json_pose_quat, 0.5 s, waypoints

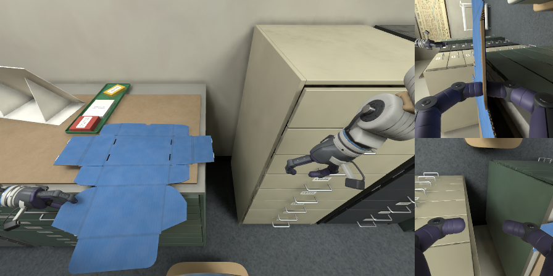R 345 -262 147, 12 20 -97, 0 98 21, 42, tips 0 -30 130, 0 29 131. L 307 399 49, 0 -97 -25, 1 25 -97, 0, tips 0 9 129, 0 -5 129. Base. Head 0 46. Camera 97 1 552, 69 0 -72, 0 -100 0
{"right": {"position": [0.345, -0.262, 0.147], "rotation": [0.060, 0.006, 0.993, 0.104], "gripper": 0.042, "thumb": [0.000, -0.030, 0.130], "index": [0.000, 0.029, 0.131]}, "left": {"position": [0.307, 0.399, 0.049], "rotation": [0.001, 0.004, 0.791, -0.611], "gripper": 0.000, "thumb": [0.000, 0.009, 0.129], "index": [0.000, -0.005, 0.129]}, "base": [0.000, 0.000, 0.000], "head": [-0.001, 0.800]}

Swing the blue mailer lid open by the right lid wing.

{"right": {"position": [0.345, -0.263, 0.147]}, "left": {"position": [0.301, 0.409, 0.011], "rotation": [-0.033, 0.001, 0.842, -0.538], "thumb": [0.000, -0.002, 0.123], "index": [0.000, 0.014, 0.112]}, "head": [-0.004, 0.798]}
